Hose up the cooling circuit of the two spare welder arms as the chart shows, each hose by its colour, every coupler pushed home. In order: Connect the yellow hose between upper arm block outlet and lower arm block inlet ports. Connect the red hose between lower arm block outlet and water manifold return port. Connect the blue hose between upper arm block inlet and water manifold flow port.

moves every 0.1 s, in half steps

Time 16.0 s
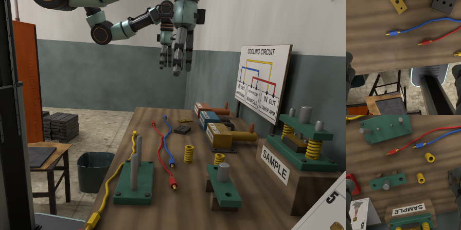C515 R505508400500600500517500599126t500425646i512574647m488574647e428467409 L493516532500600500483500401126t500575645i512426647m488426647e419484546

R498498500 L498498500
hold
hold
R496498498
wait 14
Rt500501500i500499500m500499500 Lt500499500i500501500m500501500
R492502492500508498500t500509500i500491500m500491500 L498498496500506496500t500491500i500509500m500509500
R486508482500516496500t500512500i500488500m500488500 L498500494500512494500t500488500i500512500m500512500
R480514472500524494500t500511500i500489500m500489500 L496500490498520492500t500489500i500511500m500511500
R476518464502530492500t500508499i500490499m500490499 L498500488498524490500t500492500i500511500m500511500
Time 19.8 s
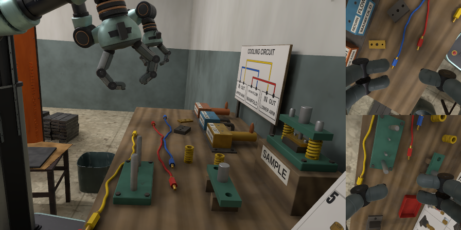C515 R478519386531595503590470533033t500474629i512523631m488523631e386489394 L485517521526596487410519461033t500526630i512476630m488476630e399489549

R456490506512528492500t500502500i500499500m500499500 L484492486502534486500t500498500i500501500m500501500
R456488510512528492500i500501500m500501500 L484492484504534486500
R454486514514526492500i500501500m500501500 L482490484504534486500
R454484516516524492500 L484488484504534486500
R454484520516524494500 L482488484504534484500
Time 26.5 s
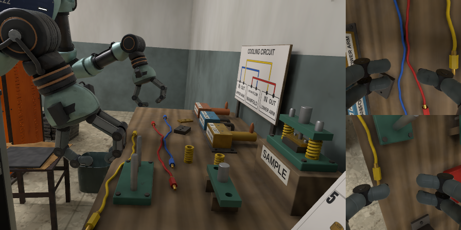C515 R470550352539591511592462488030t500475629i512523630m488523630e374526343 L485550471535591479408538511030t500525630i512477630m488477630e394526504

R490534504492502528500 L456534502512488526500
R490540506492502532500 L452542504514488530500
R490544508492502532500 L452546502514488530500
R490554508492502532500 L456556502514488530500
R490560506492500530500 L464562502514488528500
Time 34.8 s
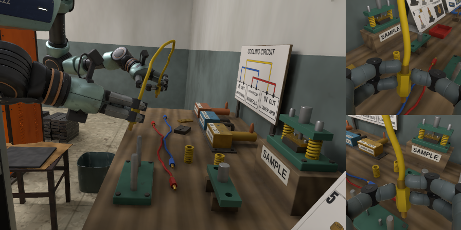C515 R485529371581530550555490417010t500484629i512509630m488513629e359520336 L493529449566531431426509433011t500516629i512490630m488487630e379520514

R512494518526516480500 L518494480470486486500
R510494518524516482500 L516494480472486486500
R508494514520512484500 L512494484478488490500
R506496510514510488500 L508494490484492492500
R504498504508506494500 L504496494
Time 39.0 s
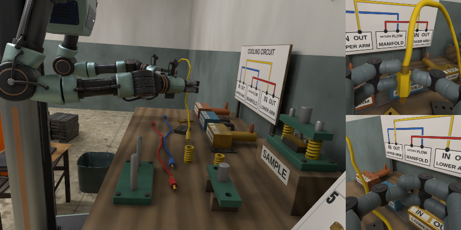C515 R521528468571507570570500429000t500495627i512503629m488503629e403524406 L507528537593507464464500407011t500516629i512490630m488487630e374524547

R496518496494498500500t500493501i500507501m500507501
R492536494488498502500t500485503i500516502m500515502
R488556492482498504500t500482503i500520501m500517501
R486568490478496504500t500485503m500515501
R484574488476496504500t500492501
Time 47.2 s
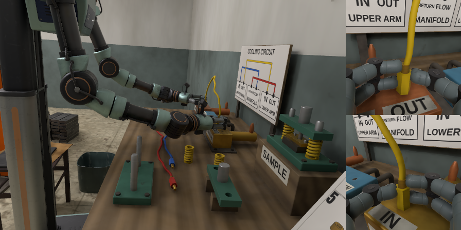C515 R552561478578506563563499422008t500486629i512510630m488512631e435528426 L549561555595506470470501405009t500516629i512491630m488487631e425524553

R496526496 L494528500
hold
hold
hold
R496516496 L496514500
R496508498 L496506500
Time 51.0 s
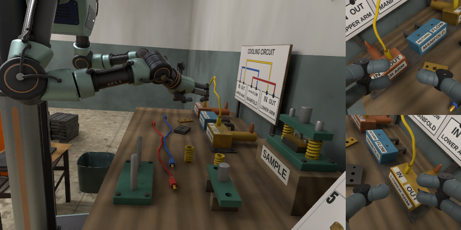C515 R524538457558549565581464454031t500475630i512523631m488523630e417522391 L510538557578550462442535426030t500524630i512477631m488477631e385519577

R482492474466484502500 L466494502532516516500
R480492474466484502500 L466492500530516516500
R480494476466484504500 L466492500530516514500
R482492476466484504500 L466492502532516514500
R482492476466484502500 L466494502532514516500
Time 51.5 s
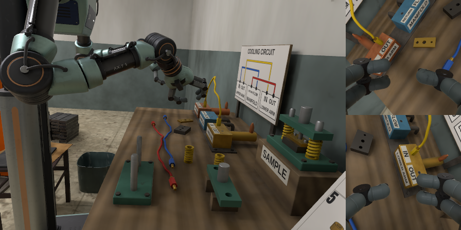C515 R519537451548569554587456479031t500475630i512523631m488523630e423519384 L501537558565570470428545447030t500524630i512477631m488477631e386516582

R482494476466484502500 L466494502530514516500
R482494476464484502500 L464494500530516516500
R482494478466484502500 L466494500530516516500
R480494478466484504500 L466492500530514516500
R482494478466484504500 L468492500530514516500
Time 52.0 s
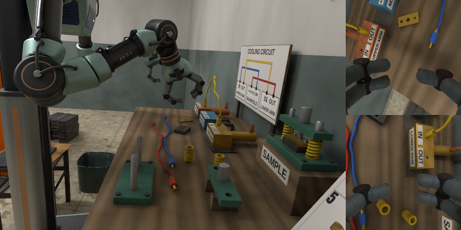C515 R515536445541583538589455504031t500475630i512523631m488523630e428520387 L492536559552583482417545468030t500524630i512477631m488477631e390519577

R484494480472488502500 L472494500524512514500
R488494484478490502500 L478496500520510510500
R490496490486494502500 L484498500514506506500
hold
hold
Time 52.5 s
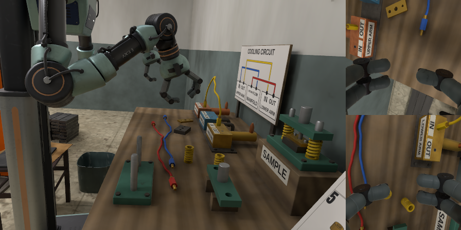C515 R512536441537589526589458519031t500475630i512523631m488523630e430523394 L487536559544589492411542481030t500524630i512477631m488477631e393524569

hold
B500499500
B499492496
B498478490
B497462483
B496450478
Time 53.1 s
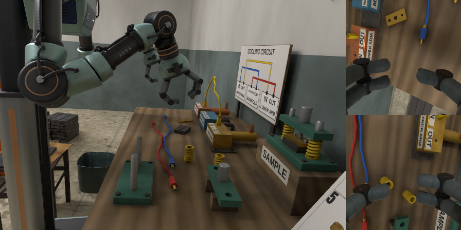C515 R512535432537589524589458516031t500475630i512523631m488523630e429523385 L490536550544589490411542483030t500524630i512477631m488477631e397524560

B495443475
B495444476
B495448478
B497461483
B498476488
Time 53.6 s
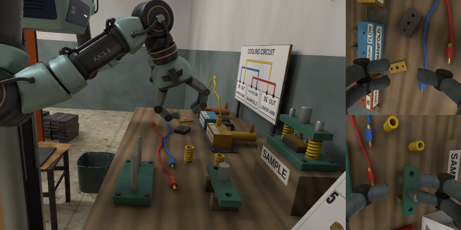C515 R511536394539589523590458509031t500475630i512523631m488523630e424523355 L498536514543589488410542491030t500524630i512477631m488477631e406524533

B499491495
hold
hold
hold
hold
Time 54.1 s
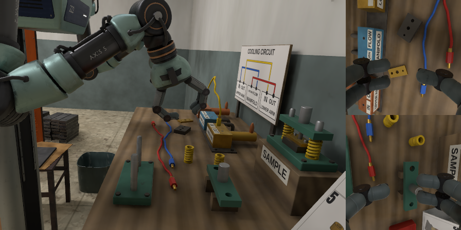C515 R510536391539589521590458508031t500475630i512523631m488523630e423523353 L499536511543589486410542492030t500524630i512477631m488477631e407524530

hold
hold
hold
hold
R496514502496500506500 L490514500502498506500
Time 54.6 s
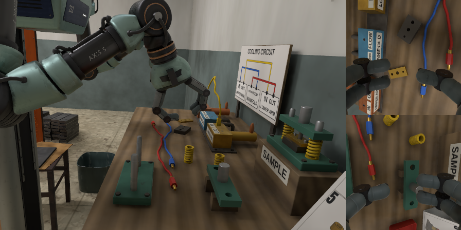C515 R510536390539589522590458508031t500475630i512523631m488523630e423523353 L499536510543589487410542492030t500524630i512477631m488477631e407524530

R492534502492498512500 L482532498504496514500
R490552504488498520500 L472552496506494522500
R488566504486498526500 L466566498506494528500
R486576508484498528500 L462578496508492532500
R486584508482496530500 L462584496508492534500
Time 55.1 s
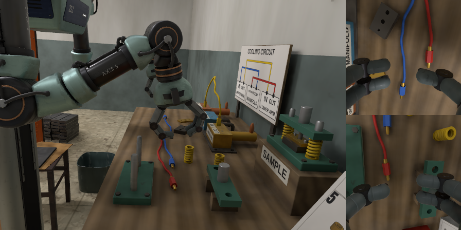C515 R508551391521597512596477513031t500475630i512523631m488523630e424528372 L492551509524597493403523488030t500524630i512477631m488477631e406528514

R488584506484496528500 L468584496508492532500
R490584504484498526500 L474584498508492530500
R492568504488498518500 L482568498506494522500
R494550504492498512500 L488550498504496516500
R496524500496500506500 L492524500
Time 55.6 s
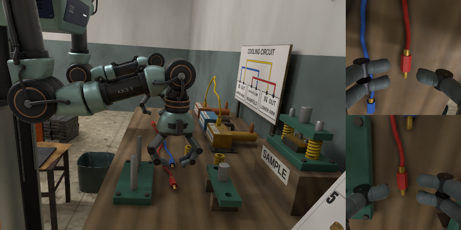C515 R505571392501600501599499517031t500475630i512523631m488523630e427529385 L485571509501600499401501483030t500524630i512477631m488477631e407529503

L496506500502500502500
R498498498
hold
R500502500t500504500i500496500m500497500 L498502500
R500516498498500504500t500504498i500497499m500498499 L498518498
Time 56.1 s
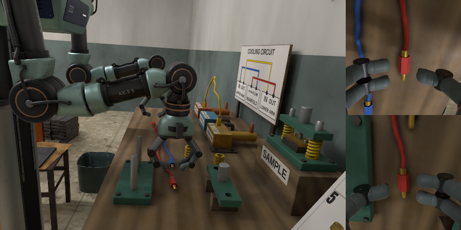C515 R505572392500600501599500517029t500476630i512523631m488522630e427529385 L485572509500600500401500484030t500524630i512477631m488477631e408529503

R500532496496500510500t500503500i500497500m500497500 L498534498
R500540498496500514500t500503498i500497498m500497499 L498538498
R500538498498500516500t500507497i500494497m500494498 L498534498
R502528500t500499500i500499500m500499500 L498526498
R502518500500500498500t500502500i500497500m500497500 L498514500
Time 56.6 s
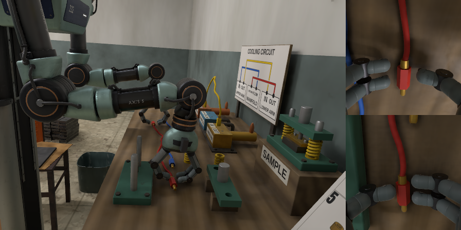C515 R505581391489599498598511517017t500482627i512517628m488517629e433528385 L485581508500600500401500483030t500524630i512477631m488477631e406529502

R504510502502500488500t500497502i500503502m500503502 L498506500
R504504502502500482500m500502501 L498504500
R504502500502500486500 L498506500
R502504500502500492500 L498508500
Rm500501501 L500506500
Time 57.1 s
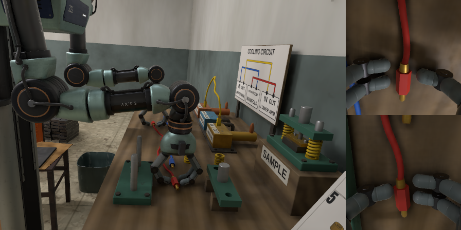C515 R507583392499600500599501517022t500480629i512519630m488518630e428529385 L485583509500600500401500483030t500524630i512477631m488477631e406529502

R500504500500500498500m500502501
Ri500502501
Rt500499501
Rt500504501i500497501m500497501 Lt500496500i500504500m500504500
Rt500505501i500496501m500496501 Li500505500m500505500
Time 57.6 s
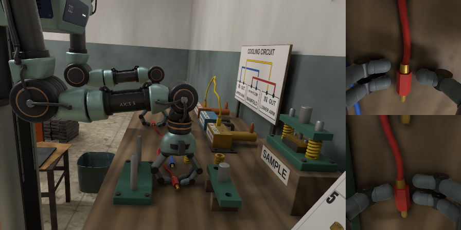C515 R507583392501600500599499517020t500481629i512518630m488518630e428529385 L485583509500600500401500483027t500523629i512478630m488478630e406529502

Lt500496500
Rt500503500i500495500m500495500 Lt500497500i500505500m500505500
Rt500498500i500495500m500501500 L498502500i500504500m500504500
Ri500495500m500501500 Lt500497500i500504500m500504500
Ri500495500 Li500504501m500504501
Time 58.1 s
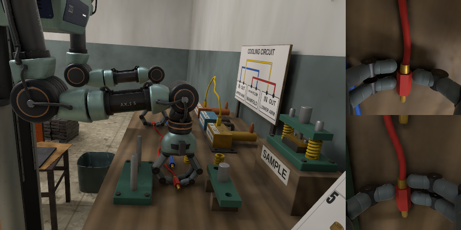C515 R507583392501600500599499517014t500482629i512512630m488516630e428529385 L485583509500600500401500483017t500519629i512485630m488485630e406529502

Rt500502500i500501500m500498500 Lt500497501i500504501m500504501
Rt500506498i500498498m500495498 Lt500501501i500504501m500499501
Rt500509496i500496497m500493497 Li500505500
Ri500494497 Lt500502500i500505500
Rt500508497m500493498 Lt500499500i500501500m500501500
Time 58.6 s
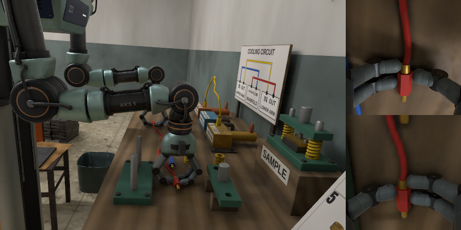C515 R507583392501600500599500517011t500484628i512511629m488515629e428529385 L485583509500600500401500483014t500519629i512490631m488485630e406529502

Lt500495499i500501499m500503499
Lt500492497i500503498m500506498
R496498498i500494498 L498500500t500490495i500506496m500507496
R496482500 L498482500m500507497
R498462500502502500500 L498460498i500507497m500507497
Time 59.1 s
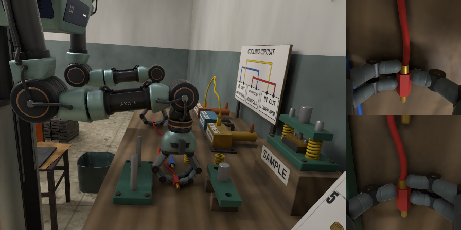C515 R507581392500600500599500517011t500485629i512511630m488514630e428529385 L485581509500600500401500484011t500516629i512490630m488486630e406529502

R500444502504504498500t500508496i500493497m500492497 L500444498496498496500
R500438502508506496500 L504438496492494494500
R504428508518510494500 L510430494486490490500
R506420512526514492500 L516420490480488484500
R508412514530516490500 L518412488474486482500
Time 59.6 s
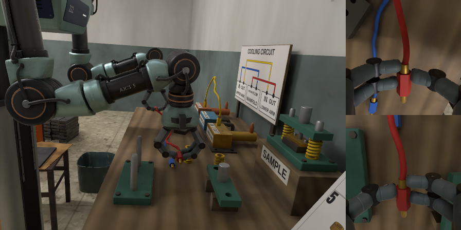C515 R508565394505599511599494509010t500484629i512511630m488514630e429529379 L488565507508599491403506477011t500516629i512490630m488487630e407529508

R508410514532518488500 L518410486472484482500
R508408514532518488500 L518408486472484480500
R508412514532518488500 L518412484472484480500
R510422516532518488500 L520422484472486480500
R508436516534518488500 L520436484470486480500
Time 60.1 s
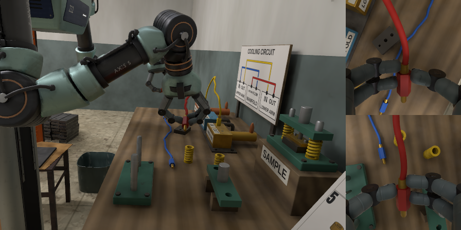C515 R512540399521590538598482487010t500484629i512510630m488514630e431525360 L494540502530590468410515460011t500516629i512490630m488487630e407523531

R508450518534518488500 L520450484470484480500
R506464516534518488500 L518464484472484480500
R508476516532518486500 L518478484472484478500
R508486516532518486500 L520486484472484478500
R508492516534518486500 L520490484472484478500
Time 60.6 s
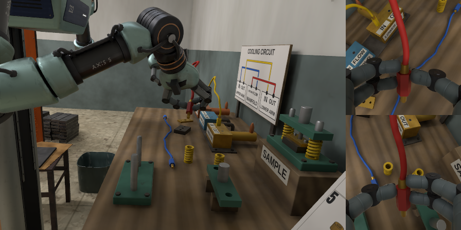C515 R514533404539572557591479465010t500484629i512510630m488514630e424519343 L500533498551572453420518442011t500516629i512490630m488487630e399514546

R508494516532518488500 L520492484472484480500
R508494516532520488500 L520494484472486480500
R508492518532520486500 L520494484472484478500
R508492518532518486500 L520492484474484478500
R508494518532518486500 L520492482474484480500
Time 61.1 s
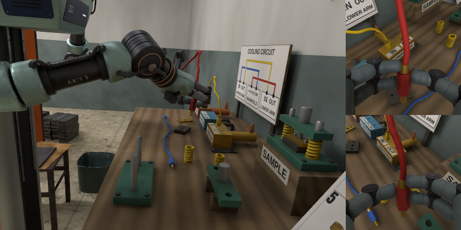C515 R518531408556548567581482445010t500484629i512510630m488514630e413517341 L507531493569549446433515428011t500516629i512490630m488487630e390515543

R510494518532518486500 L520494482472484480500
R508494518532518488500 L520494482472484480500
R508494520532520488500 L520494484474484480500
R508492520532520488500 L520492484474484480500
R508492520530518488500 L520492484474486480500
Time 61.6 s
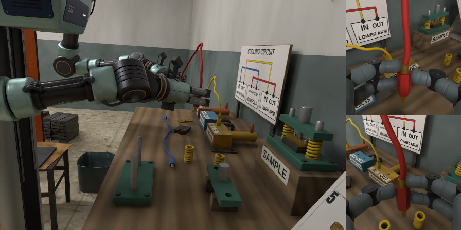C515 R521529413572522566569493428010t500484629i512510630m488514630e403522355 L513529489583522449446507416011t500516629i512490630m488487630e385521525

R506494518528516488500 L518494484476486482500
R506496514522512490500 L516496486482488486500
R504496510516508494500 L510496490486492490500
R502496506510504496500 L504496494492496494500
hold
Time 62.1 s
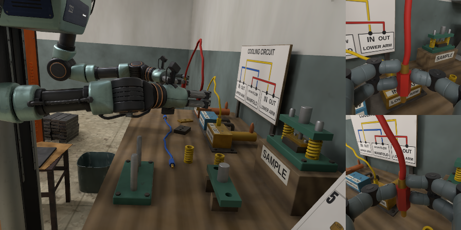C515 R523528416578507562562500421010t500484629i512510630m488514630e398525368 L516528486588507454453500412011t500516629i512490630m488487630e385524512

R498498500 L498498500
hold
B500501500
B499508500
B497522500
B496537500
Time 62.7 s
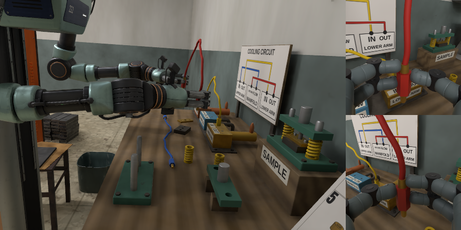C515 R522528418578506562562501422010t500484629i512510630m488514630e398525371 L516528488588508454453501412011t500516629i512490630m488487630e384525515

B494550501
R496494514498502500500 B493557501
B493558501
B494557500
B494547500
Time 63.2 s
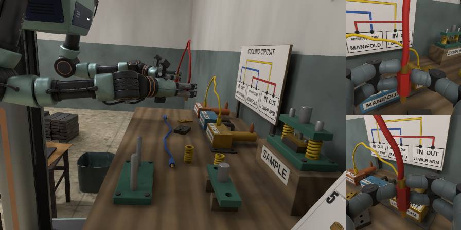C515 R516527449579507561562500421010t500484629i512510630m488514630e392525400 L509528519588507454453500411011t500516629i512490630m488487630e378524544

B496535501
B497520501
hold
hold
hold
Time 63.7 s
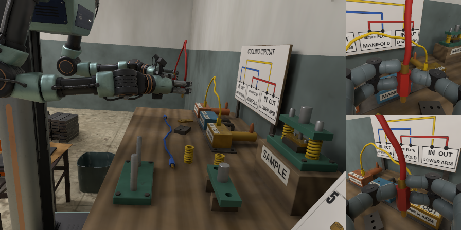C515 R514528458579507562562500421010t500484629i512510630m488514630e390524409 L507528528588507454454500411011t500516629i512490630m488487630e376525553

hold
hold
hold
hold
hold
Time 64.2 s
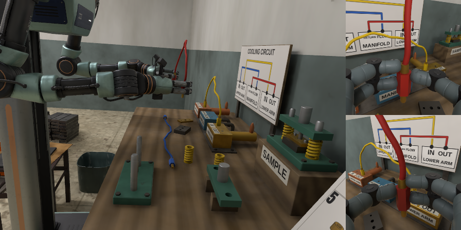C515 R514528458578507562562500421010t500484629i512510630m488514630e390525409 L507528528588507454454500411011t500516629i512490630m488487630e376524553

hold
hold
R514504504500502500500 L516504500
R534512506500504500500 L538512498
R556522508500506500500 L562522495
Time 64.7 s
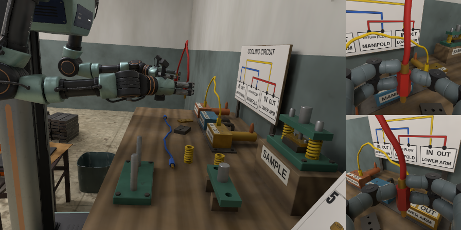C515 R517529458579507561561500421010t500484629i512510630m488514630e392526412 L511529528588507454454500411011t500516629i512490630m488487630e380526551

R570528507498506500500 L576528493502502500500
R580530509498508500500 L586530493
R582532511498508500500 L590532493502502500500
R582534511498508498500 L592534491
R580532511498508498500 L588534491502502500500
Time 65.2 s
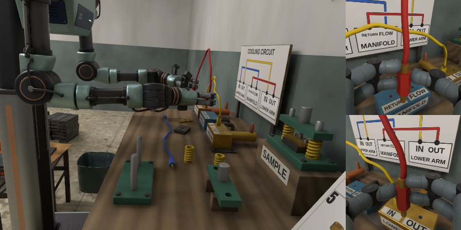C515 R538537461583507555556499417010t500484629i512510630m488514630e410529421 L534538526588507452452501412011t500516629i512490630m488487630e403529547

R570534507498508500500t500510495i500493497m500492497 L576532493
R556536508500506500500 L562534495
R540540504500504500500 L544540498500500500500
R530542502 L530544500
R520542502 L520542500
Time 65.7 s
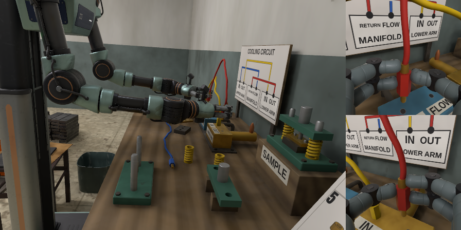C515 R553548463585507552552498415010t500484630i512510630m488513630e425528425 L549548525587507451451502413011t500516629i512490630m488487630e421526546

R514536502 L514534500
R506522500 L508522500
R500506500
R498498500500502500500
hold
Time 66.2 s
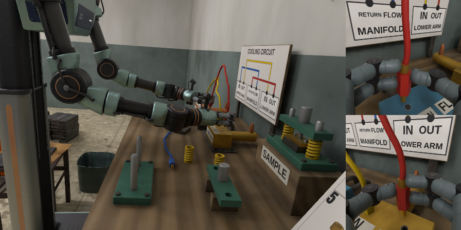C515 R555553463586507551551498414010t500484630i512510630m488513630e429527426 L552553525587507452451502413011t500516629i512490630m488487630e425525546

hold
R490506496t500512493i500492496m500491496 L498506494t500489494i500509495m500509496
R486512492t500514492i500490495m500489495 L496514488t500487493i500510494m500511495
R488514494t500514491 L496516490i500511495
R494512498 L498514496m500511495
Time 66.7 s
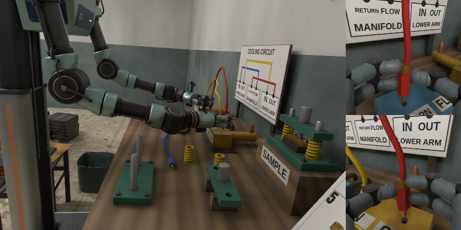C515 R553556462586507551551498414009t500485630i512510630m488513630e427528425 L551556523587507452451502413010t500516629i512491630m488488630e425525545

R496512500t500514491i500489495m500489495 L498512500t500486492
R496512500 L496512502
R496512498 L494512502
R494514496 L494514504
R494518498 L492518504
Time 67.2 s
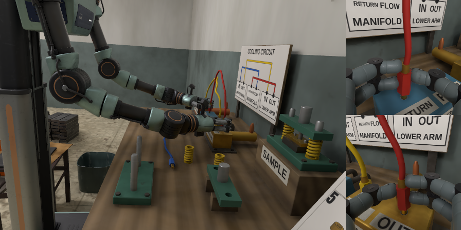C515 R553559462586506551551498414009t500485630i512509630m488513630e428527425 L551559523587507452451502413009t500516630i512491630m488488630e427525545

R496522498 L494522504502500500500
R496522498 L496522502
R494526498 L496526502t500485491i500511495m500511495
R496528498498500504500 L496528504
R496528498 L496526504
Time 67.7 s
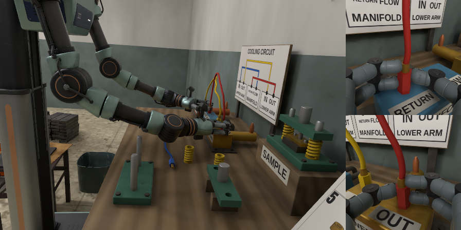C515 R552561461586506551551498414009t500485630i512509630m488513630e430527425 L551562524587506451451503413009t500516630i512491630m488488630e429524545

hold
hold
R496514500 L496514502
R496506500 L496506502
R498500500 L498500502
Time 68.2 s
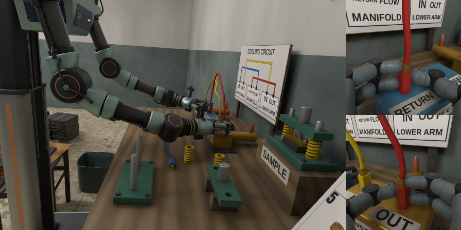C515 R552561461586507551551498414009t500485630i512509630m488513630e430527425 L551562524587507451451503413009t500516630i512491630m488488630e428524545

R498496500 L498496502
hold
R498494502 L498496502
hold
hold
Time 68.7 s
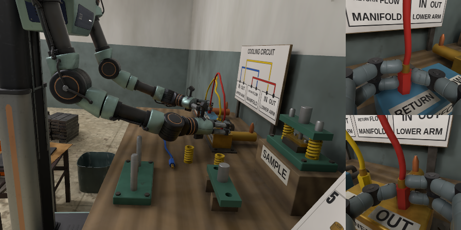C515 R553561461586508551551498414009t500485630i512509630m488513631e429527425 L551562524587507452451502413009t500516630i512491630m488488630e427525545

Rm500488494 Li500511494m500511494
Rt500509494i500495497m500493496 Lt500490494i500505496m500506496
Rt500499498i500506500m500503499 Lt500500497i500494499m500496499
Rt500492499i500511500m500509500 Lt500507500i500486500m500489500
R498496500t500491500i500512501m500510500 Lt500509501i500488501m500489501
Rt500491501i500511501m500509500 Lt500509501i500489501
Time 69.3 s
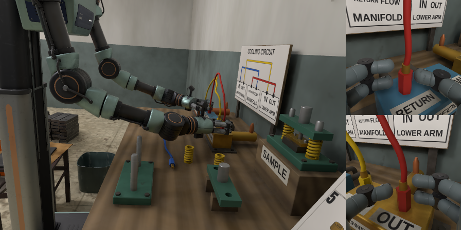C515 R553561462586507551551498414023t500479629i512518630m488520630e429527425 L551561524587507452451502413023t500521630i512481630m488480630e427525545

Rt500496500i500505500m500504500 Lt500504500i500495501m500496500
Rt500499500i500502500m500501500 L498498498t500500499m500499500
hold
hold
R494496500 L494496500
R482490494 L482490504
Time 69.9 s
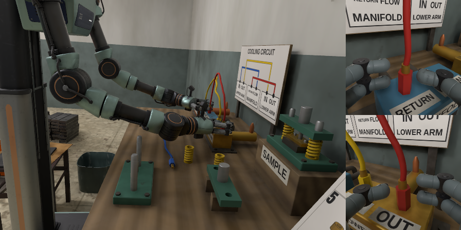C515 R552561461586508551551498414031t500475630i512523630m488523630e428527425 L550561524587507452451502413030t500524630i512477631m488477631e427525545

R468484490 L468484508
R452476488 L452476508
R442468491 L442468505
R434458491494496500500 L432458507506502500500
R432452487488492502500 L428452511512506504500
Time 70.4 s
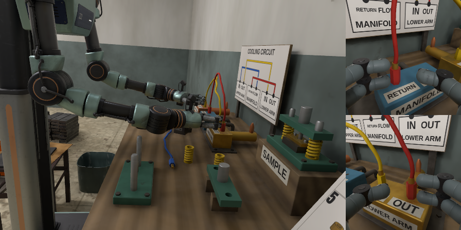C515 R542556459586508551551498414031t500475630i512523630m488523630e414529422 L540556525587508452451503413030t500524630i512477631m488477631e411528546

R440452477478490504500 L432452519520510506500
R452454468470486506500 L442454525528512508500
R458456466468484506500 L448456528532512510500
R460460468468484506500 L450458528532514510500
R462462468466484506500 L450462528532514510500
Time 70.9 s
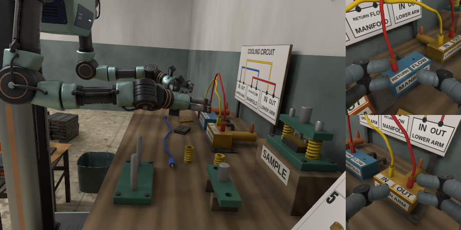C515 R527543451578527557563479425031t500475630i512523630m488523630e403527407 L523543532580528447442520421030t500524630i512477631m488477631e396528558

R462468470466484508500 L454468528532514510500
R466476474466484508500 L458476526534514510500
R470484476466482508500 L462482522532512510500
R472488478466482506500 L464488518532512510500
R472490478466484506500 L466490518532514512500
